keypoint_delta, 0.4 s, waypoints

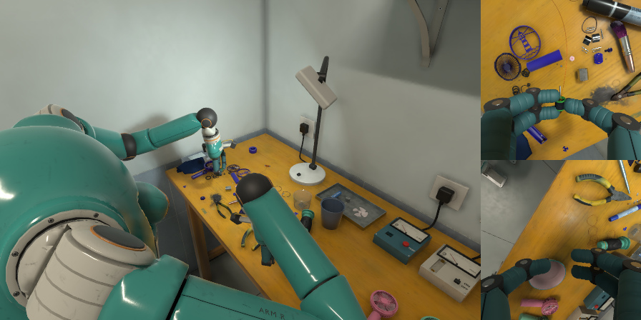R 55 568 482, 20 95 24, 26 -29 92, 24, tips 0 -21 129, 12 20 130, -12 20 130. L -108 624 903, 11 99 8, -7 9 -99, 4, tips 0 12 129, 12 -10 130, -12 -9 130. Camera 690, -3 54 84, 100 5 0

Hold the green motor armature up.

R501500499499499506497501497t500499499i500500500m500500500 L531431518546487536544482526t500496498i500504498m500504498
